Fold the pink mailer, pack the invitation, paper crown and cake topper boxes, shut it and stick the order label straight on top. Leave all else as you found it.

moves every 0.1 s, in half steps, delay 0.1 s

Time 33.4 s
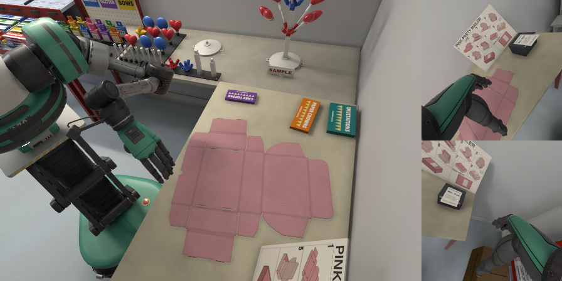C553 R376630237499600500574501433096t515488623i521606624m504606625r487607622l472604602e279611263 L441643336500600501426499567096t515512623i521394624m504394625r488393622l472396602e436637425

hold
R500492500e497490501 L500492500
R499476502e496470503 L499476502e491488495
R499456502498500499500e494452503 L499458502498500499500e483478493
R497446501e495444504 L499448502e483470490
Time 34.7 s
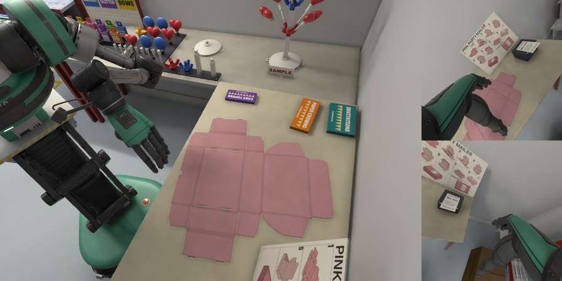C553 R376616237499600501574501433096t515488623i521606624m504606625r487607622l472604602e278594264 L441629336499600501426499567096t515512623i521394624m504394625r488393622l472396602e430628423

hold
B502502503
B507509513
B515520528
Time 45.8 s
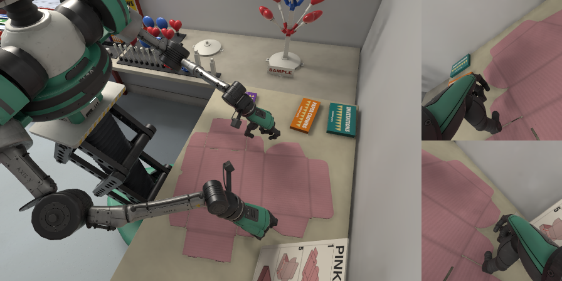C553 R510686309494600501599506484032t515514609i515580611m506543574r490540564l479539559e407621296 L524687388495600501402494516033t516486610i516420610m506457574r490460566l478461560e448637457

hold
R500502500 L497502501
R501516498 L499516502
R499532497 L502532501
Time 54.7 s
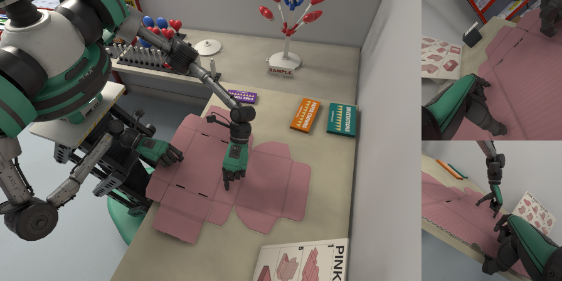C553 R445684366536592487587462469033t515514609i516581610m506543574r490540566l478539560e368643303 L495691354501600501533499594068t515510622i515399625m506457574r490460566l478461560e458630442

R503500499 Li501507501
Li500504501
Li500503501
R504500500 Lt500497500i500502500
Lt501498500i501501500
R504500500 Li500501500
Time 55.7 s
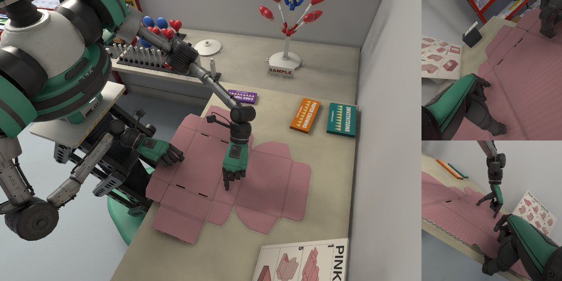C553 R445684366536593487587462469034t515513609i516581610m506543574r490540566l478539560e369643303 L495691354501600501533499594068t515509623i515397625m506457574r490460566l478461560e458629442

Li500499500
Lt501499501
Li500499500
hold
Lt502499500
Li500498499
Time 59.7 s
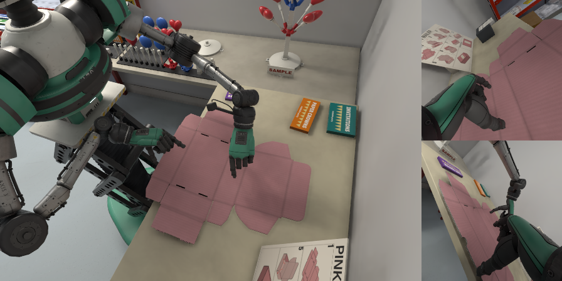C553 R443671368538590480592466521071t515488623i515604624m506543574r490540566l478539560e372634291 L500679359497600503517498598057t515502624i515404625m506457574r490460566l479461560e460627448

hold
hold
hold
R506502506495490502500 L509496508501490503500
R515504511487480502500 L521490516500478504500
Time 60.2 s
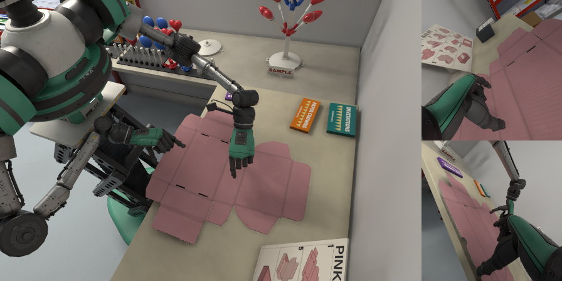C553 R443671368538590480591466523071t515488623i515604624m506543574r490540566l478539560e373634291 L500679359496600503515498599057t515502624i515404625m506457574r490460566l479461560e460627448

R524504514483472502500 L529488526500468504500
R530504517482468504500 L533486528501464507500
R531504518482466504500 L533486528502462508500
R532506516481466505500 L534486526502464508500
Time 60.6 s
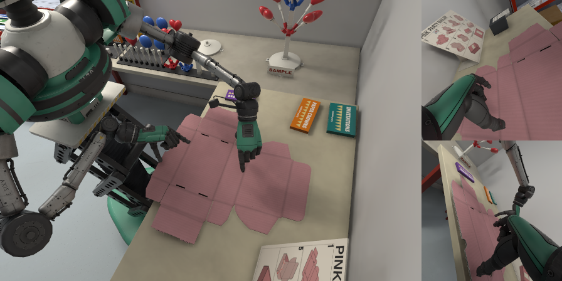C553 R449672371541588477584472546071t515488623i515604624m506543574r490540566l478539560e379632290 L507677364491600502491497600057t515502624i515404625m506457574r490460566l479461560e460626453

R531506515482466504500 L534486526501464507500
R531506515482466504500e545476493 L534486529501462507500
R530506517480466503500 L534486529501462507500
R532506516479466504500 L534486529502462508500
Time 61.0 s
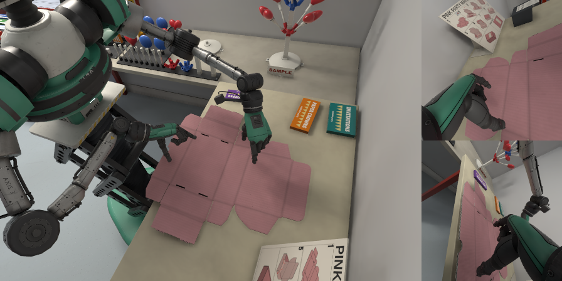C553 R455673374545586475571482568071t515488623i515604624m506543574r490540566l478539560e388628289 L513674370486599500466495594057t515502624i515404625m506457574r490460566l479461560e460626457

R531506518481466505500 L533486528502464508500
R532506516481466505500 L533484528502464508500
R530506517482464504500 L534486529502462505500
R530510517482466504500 L534486529502462505500
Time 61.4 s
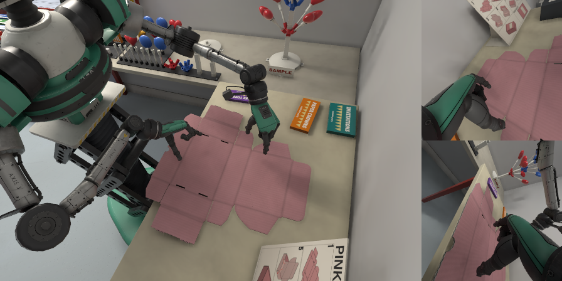C553 R462675378549584475553495585071t515488623i515604624m506543574r490540566l478539560e397623290 L520671375481598497443492582057t515502624i515404625m506457574r490460566l479461560e460625459

R523534513486474504500 L534486529502462508500
R515560506492484502500 L534486529502464508500
R505572503e501516514 L535488527502464508500
R500568500 L537490523502466505500
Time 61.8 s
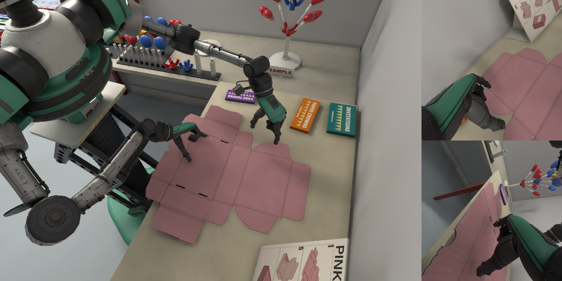C553 R465685379550583475542502591071t515488623i515604624m506543574r490540566l478539560e401623293 L527669381477597493424487564057t515502624i515404625m506457574r490460566l479461560e461623460

R500556500500500500500 L554502505500474504500
R498544499 L568518490501486503500
R499528497 L549518486
R501526494t504501501i505502500
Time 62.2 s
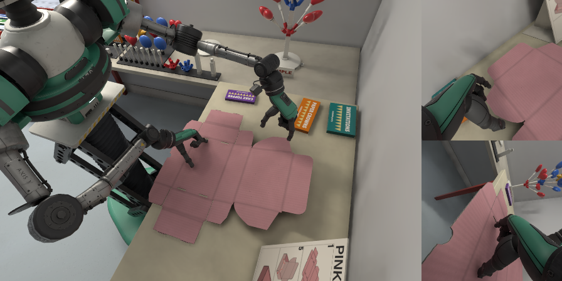C553 R465691380552582476541500591072t510486622i510604624m506543574r490540566l478539560e400626295 L537670381476596490418485554057t515502624i515404625m506457574r490460566l479461560e464621452

Rt506502501 L505504498
Rt508503502i507503500
Ri508503500
Rt510503502i509503500
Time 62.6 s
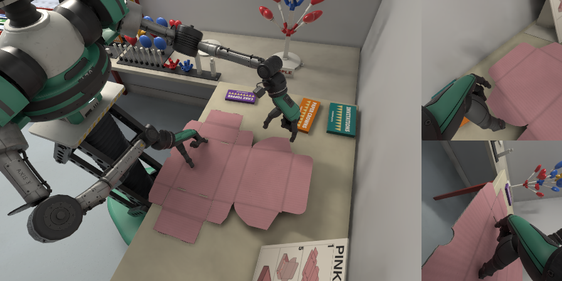C553 R465691380552582477541500591072t510486622i510604623m506543574r490540566l478539560e399626295 L537670380476597490418485555057t515502624i515404625m506457574r490460566l479461560e464621452

Rt511504502i510503500 L504504500
Rt512504502i511503500 L506504501
Rt512504502i511503500 L507504499
Rt512504502i512502501 L507502499
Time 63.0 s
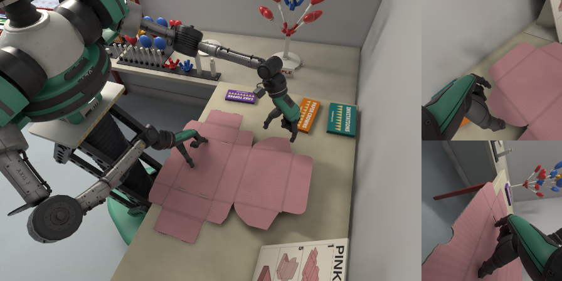C553 R465691380552582477541500591073t511487622i512605623m506543574r490540566l478539560e399626295 L538671380476597490418485555057t515502624i515404625m506457574r490460566l479461560e464621452

Rt513504502i512502501
Rt513505502i513502501
Rt513505502
Rt514505502i513502500 L507514499
L513538498
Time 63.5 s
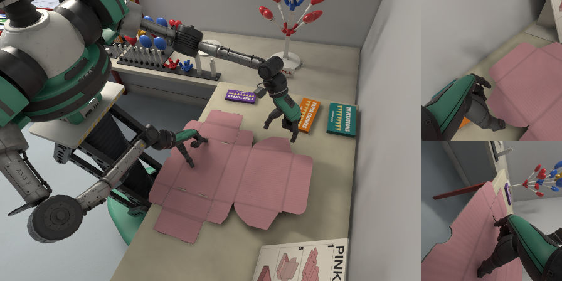C553 R466691380552582476542500591073t513486622i514605624m506543574r490540566l478539560e400626295 L538671380476597490418485555057t515502624i515404625m506457574r490460566l479461560e465621451

Rt513506502 L515556497500500500500
Rt513506502 L515560497
Rt513507502i512503500 L513554498
L507550499
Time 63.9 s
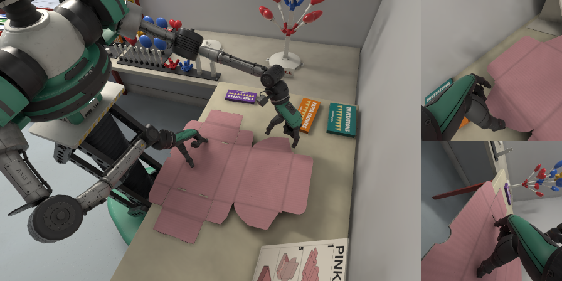C553 R466691380552582476542500591073t514486622i515605624m506543574r490540566l478539560e400626295 L540681380476597491418485555057t515502624i515404625m506457574r490460566l479461560e464622446

Rt513507502 L504538500
Rt514507502i512502500 L503522502
hold
Rt514508502i512501500
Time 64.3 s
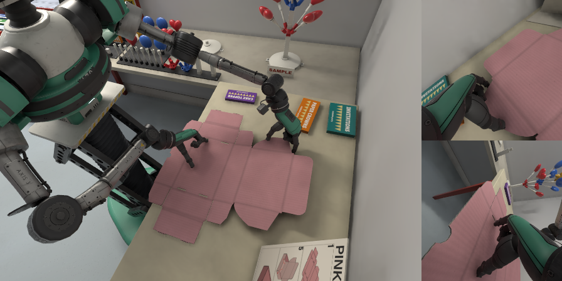C553 R466691380552582476542500591073t514487623i515606623m506543574r490540566l478539560e400625294 L541687380476597491418485555057t515502624i515404625m506457574r490460566l479461560e464623444

hold
Lt500497500i500503500
Lt500494499i500509495
Ri512500501 Lt500490494i500513488
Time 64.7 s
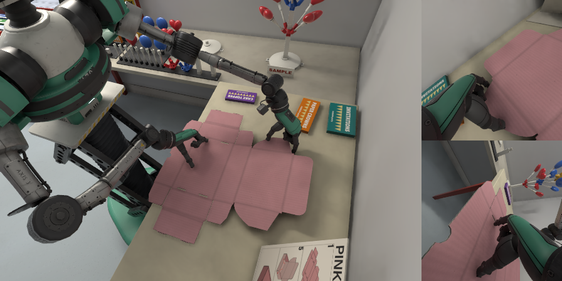C553 R466690380553582476541500591073t514487622i515607623m506543574r490540566l478539560e400625294 L541687380476597491418485555054t515501624i515406625m506457574r490460566l479461560e464623444

Rt514509503 Lt500488486i500508490
Ri512499501 Lt500495493i500504493
Lt500497494i500497504
Rt514509502 Lt500495498i500505498l500500499
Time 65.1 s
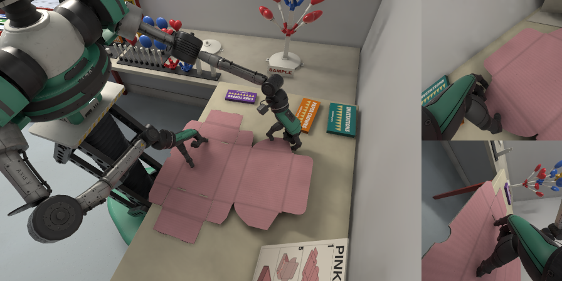C553 R466690380553582476541500591073t515487623i515607623m506543574r490540566l478539560e400625294 L541687380476597491418485555037t515490614i515418614m506457574r490460566l479461560e464623444

L503504499t500486496i501514495m500500497r500500497l500500498
Lt501480495i503522490l501500497
Rt514510503i511498501 L504506500t500502498i500496500m500500501r500500501l500500501
Ri511497502 L504506500t500500498i500498498m500500501r500500501l501500500
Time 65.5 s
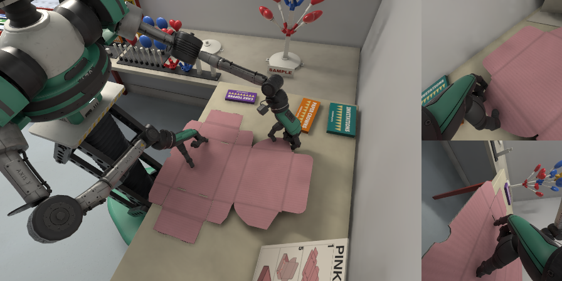C553 R466690380553582476541500591073t515487622i516607623m506543574r490540566l478539560e400625294 L541687380476597491418485555018t516477610i517431610m506457572r490460564l479461558e464623443

Ri511495502 L503508502t500497497i500502497m500500497r500500498l500499498
Rt513509502i510494502 L502508501t500496498i501505496m500500497l501500497
Ri510494502 L503508502t500499499i500501499m500500497
Ri510493503 Lt500503501i500497501m500500497r500500497l500500498
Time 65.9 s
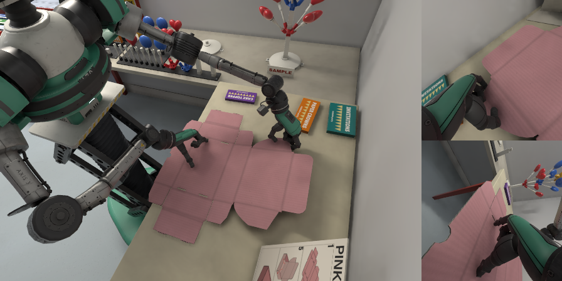C553 R466690380553582477541500591073t515486623i516606623m506543574r490540566l478539560e400625294 L541688380476597491418485555021t516478608i516428609m506457570r490460562l479460556e464623443

Rt513511503i510491503 L498484503498502499500t499505501i499496501l500500498
Rt514511503i510490503 L492458507497504496500i499496501m500500497r500500497l500500498
Rt513510503i510489504 L488442509496508495500t499504501i499497500m500499498r499499499l500499499e497498554
Rt512510503i510488504 L484440512496510495500t500505501i499495500m500500506r499500504l500500504
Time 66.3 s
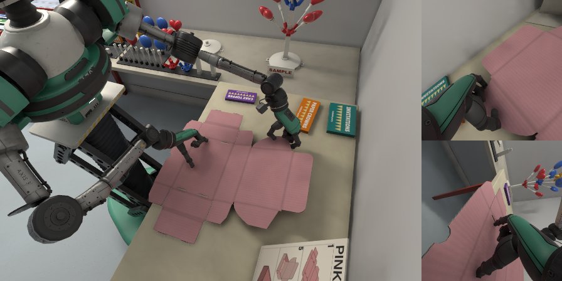C553 R466690380553582477541499591074t515485622i516606623m506543574r490540566l478539560e400625294 L539683380478597490418487556027t515482609i516424610m506456567r491460560l479460554e463623449

Rt511509502i509486504 L480442512495512493500i499495500m500500506l500500504
Ri509486504 L478446511495512493500m500500506r500500504
L484466507i500498500m500500503r500500502l500500502
Rt510509503 L495484504497504501500r500500502
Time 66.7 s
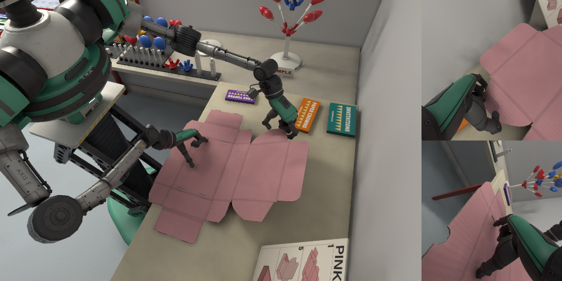C553 R466690380553582477541499591074t515484622i515604624m506543574r490540566l478539560e400626294 L535672383482598489422493563034t515487610i515418610m506456573r490460564l478460558e462623458

L502500501499502502500
Rt509509502 Li500501500l501501501
Rt508509502
Li500502500
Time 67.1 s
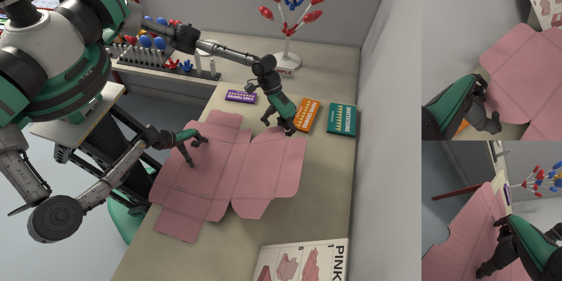C553 R466690380553582477541499591074t514485622i515604624m506543574r490540566l478539560e399626294 L535671383482598488423493564034t515487610i515418611m506457574r490460566l479461560e462623459

Rt508508502
Rt507507502 Li500502500
Rt507506501
Rt506506501 Li501502500
hold
Rt505505501 Li500502499
hold
Rt507504501
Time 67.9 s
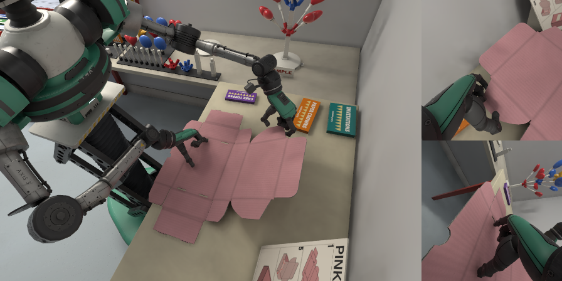C553 R466691380553582477542499591072t512487622i515605624m506543574r490540566l478539560e399626295 L535671383482598488423493564034t515487610i515420610m506457574r490460566l479461560e462623458

Rt507505501
hold
Rt507505501
Li500501500
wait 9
Li500501501
L499498502t500503505i500497506
L492488507498502499500t500507511i500490515
L482476511497506496500t500512513i501486514
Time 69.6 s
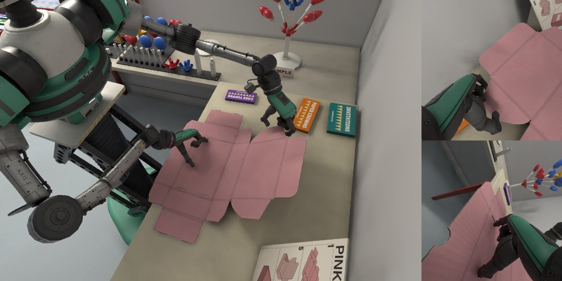C553 R466691380553582477542499591072t512487622i515605624m506543574r490540566l478539560e399626295 L535670383482598488423493564037t515488612i515417615m506457574r490460566l479461560e461623460

L475468516497508496500t501516510i502488508
L471466518497508496500t500516504i503497502
L469468519497508496500t501511500i504500500
L467470518497510496500t499507498
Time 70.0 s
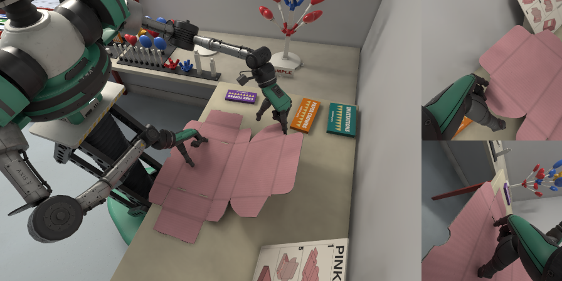C553 R466691380553582477542499591071t512487622i515604624m506543574r490540566l478539560e399626295 L530663386485598487426497567065t516507624i515399625m506457574r490460566l479461560e459622468

L463470521497512496500
L460470521498512495500i501504501
L457470524498512495500i501506502
L453472526497512494500i501508503
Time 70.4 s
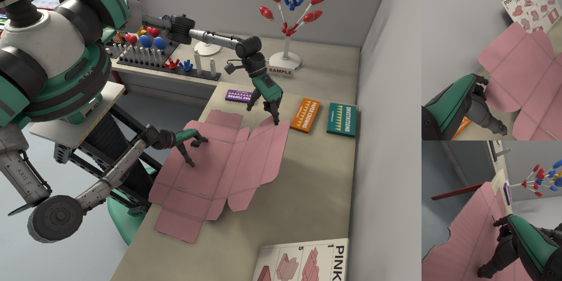C553 R466691380553582477542499591071t512487622i515604624m506543574r490540566l478539560e399626295 L522656390489598486430502572071t515512623i516397624m506457574r490460566l479461560e455621477

L448474528496514495500i500510503
L444478530497516496500i500512503
L438482532498516495500i500512503
L435486534499516493500
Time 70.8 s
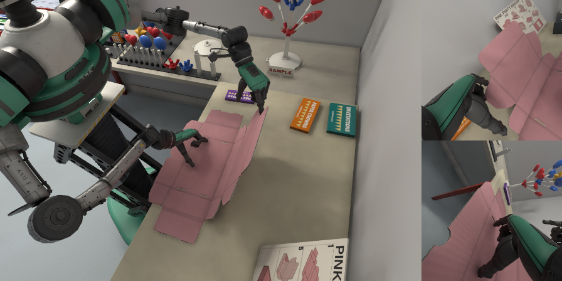C553 R466691380553582477542499591071t512487622i515604624m506543574r490540566l478539560e399626295 L512650395492598484438507578068t515512623i516403626m506457574r490460566l479461560e448617489

L426490541497518489500
L420496544495520488500i500502500
L424502542497520489500i500500499
L437504531497516494500i499498499
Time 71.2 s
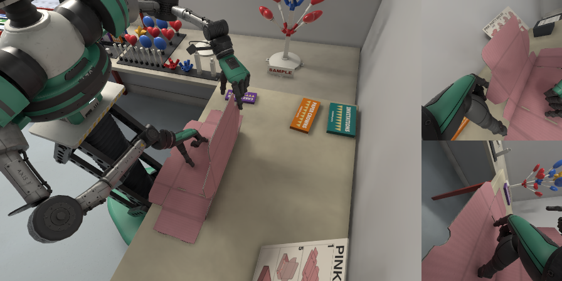C553 R466691380553582477542499591071t512487622i515604624m506543574r490540566l478539560e399626295 L496648403499598483448514584066t515512623i516407627m506457574r490460566l479461560e438602504

L465504517
L488502505500504500500i500499500
hold
hold
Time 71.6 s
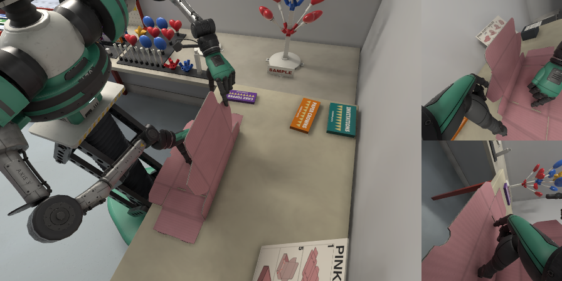C553 R466691380553582477542499591071t512487622i515604624m506543574r490540566l478539560e399626295 L489648406500598482454516587067t515512623i515404626m506457574r490460566l479461560e436592508

L504502500
hold
hold
hold
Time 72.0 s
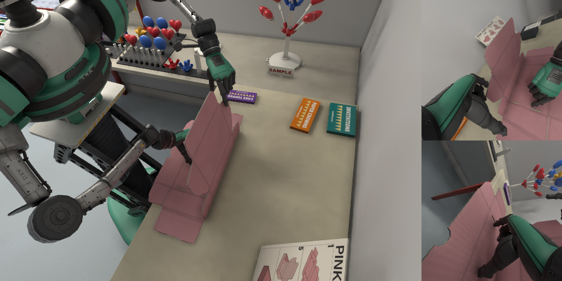C553 R466691380553582477542499591071t512487622i515604624m506543574r490540566l478539560e399626295 L490648406500598482454516587067t515512623i515404626m506457574r490460566l479461560e436593508

Li501501500
Rt508504501
Ri510487503
L491504508500504500500i501501501
L470510520499510497500i501502501
L455516527498514495500e504348500
L450522527498514495500e500378491
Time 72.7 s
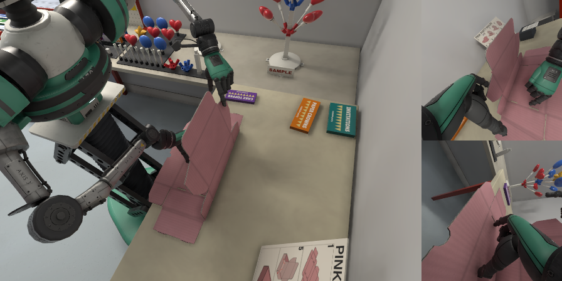C553 R466690380553582477542498591072t512487621i515604624m506543574r490540566l478539560e399626295 L486649409501598482458517589068t515512623i516403626m506457574r490460566l479461560e437574508

L465524517501514498500
Ri510486504 L486526501505518503500
L502526488506522506500
L509528484508522507500i500501500
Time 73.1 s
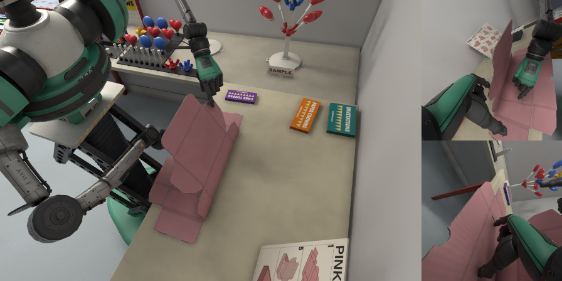C553 R466690380553582477542499591072t512487621i515605624m506543574r490540566l478539560e399626295 L479653411499599483469516594067t515512623i516405626m506457574r490460566l479461560e437577509

L513534482508522502500i500499500
L514546476508528498500i500499500
L518554469507532495500
L521556466507534495500
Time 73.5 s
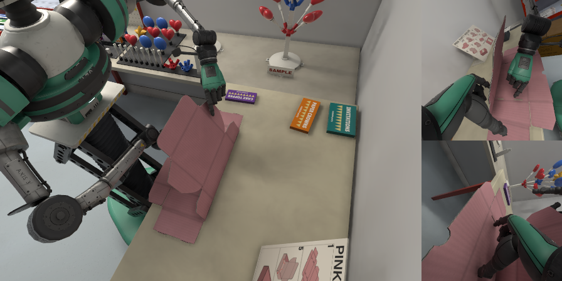C553 R466690380553582477542499591071t512487621i515604624m506543574r490540566l478539560e399626295 L481661407496599488486511598068t515512623i516403626m506457574r490460566l479461560e436607503

L527554472508534493500
L533554482508534493500i500500499
L539552488508534493500
L542550487507534495500i500499500
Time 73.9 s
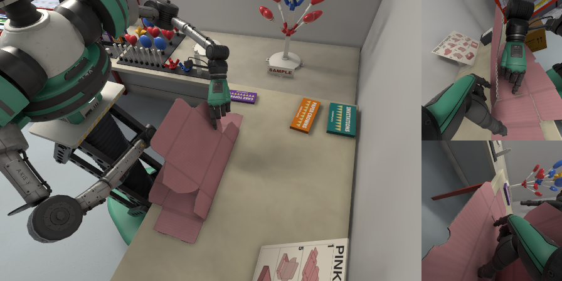C553 R466690380553582477542499591071t512487621i515605624m506543574r490540566l478539560e399626295 L486672402498600494510506599068t515512623i515403625m506457574r490460566l479461560e442620492

L540548486509532496500
L534546485511530497500i501502501
L524534490509522496500
L512518495
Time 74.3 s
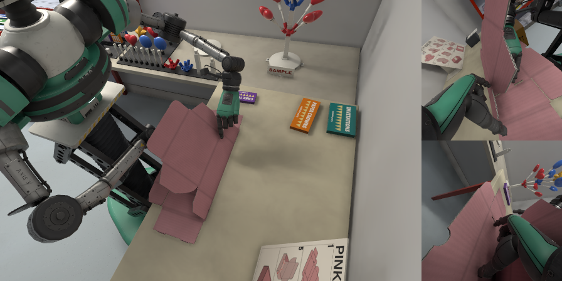C553 R466690380553582477542499591071t512487621i515604624m506543574r490540566l478539560e399626295 L493681399500600500532500595069t515512623i514401625m506457574r490460566l479461560e448625480

L497498505500494500500i502503501
L482480511495482502500
L471462516491472504500i502503501
L464454519493468505500
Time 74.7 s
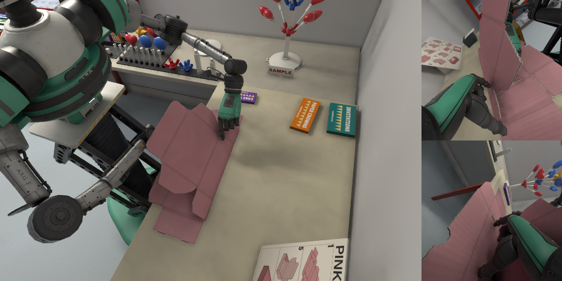C553 R466690380553582477542499591071t512487621i515604624m506543574r490540566l478539560e399626295 L492679400500600498526502596068t515512623i515403626m506457574r490460566l479461560e445623486

L463454516493466505500i502501500
Rt508504501 L464454514493466505500
L468450516492466507500
L476448523493468508500
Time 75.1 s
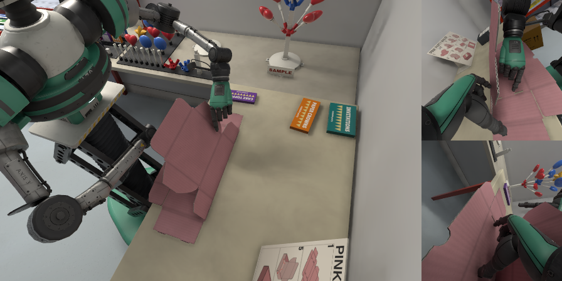C553 R466690380553582477542498591071t512487621i515604624m506543574r490540566l478539560e399626295 L484669403499600493502507600067t515512623i516404626m506457574r490460566l479461560e438614498

L483448530493468508500
L488448534492468509500e488382550
L491448532492468509500e503340540
L494448527495470509500i499502500e517310514
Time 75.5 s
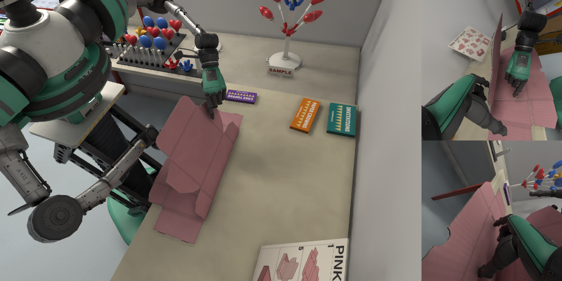C553 R466690380553582477542499591071t512487621i515604624m506543574r490540566l478539560e399626295 L480658409496599487479512597067t515512623i517403626m506457574r490460566l479461560e436591508

L504458518496474507500
L521472503496480503500
L536484488497484498500i500502501
Rt509504501 L542490482497486496500
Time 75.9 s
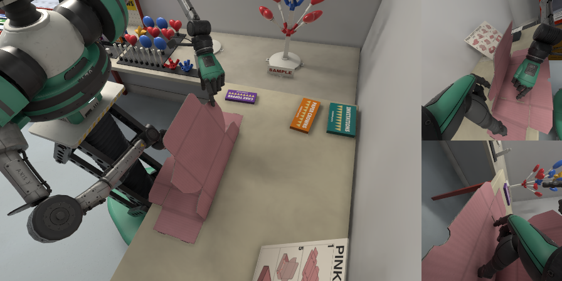C553 R466690380553582477542499591071t512487621i515604624m506543574r490540566l478539560e399626295 L481650411496598483463514592067t515512623i516405626m506457574r490460566l479461560e438573508

L544490483498486495500
L550492485499486497500
L557494480499486502500
L561496473502486505500i500498499
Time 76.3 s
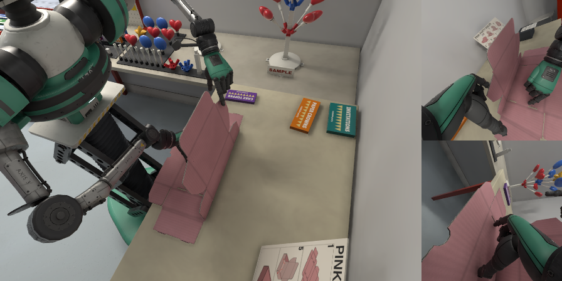C553 R466690380553582477542499591071t512487621i515604624m506543574r490540566l478539560e399626295 L490648408499598482454516587066t515512623i516406627m506457574r490460566l479461560e436599506

L565500470502486505500i499492498
L581506465502486505500i499490497
L595516462503484506500i500491498
L600530457502484508500
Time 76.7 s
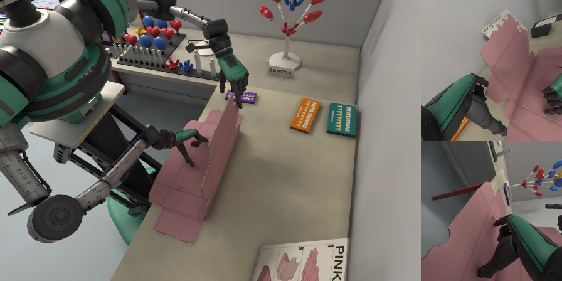C553 R466690380553582477542499591071t512487621i515604624m506543574r490540566l478539560e399626295 L504648401497598482445513582070t515512623i515398624m506457574r490460566l479461560e444615493

L586536461503486506500
L551526478
L520510493500496500500
hold
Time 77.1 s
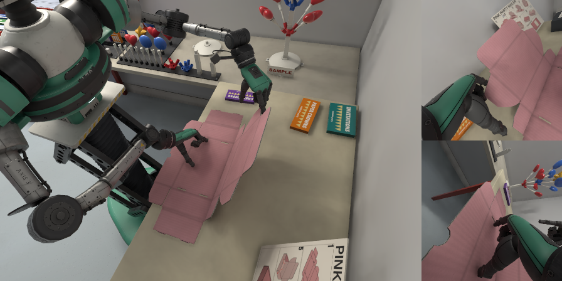C553 R466690380553582477542499591071t512487621i515604624m506543574r490540566l478539560e399626295 L518654395494599484438509578072t515512623i515394624m506457574r490460566l479461560e451621483

hold
L503502502
hold
L503502502
